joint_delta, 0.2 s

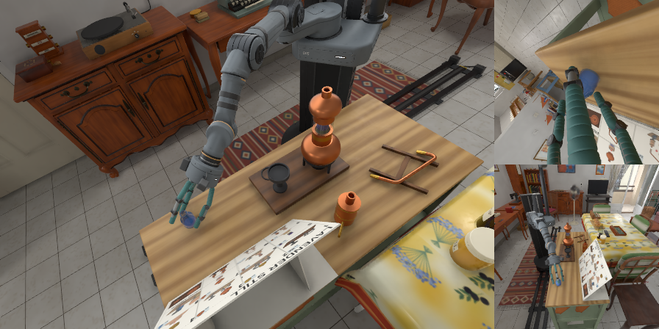R joints 36 -36 77 56 76 -14 31, 896 -147 46, 76 -19 -62, -59 17 -79, 74. Torso joints 693. Base. Camera 1034 282 722, -46 -40 -79, -47 87 -16

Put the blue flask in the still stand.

R496505507492499500500500 B500500500
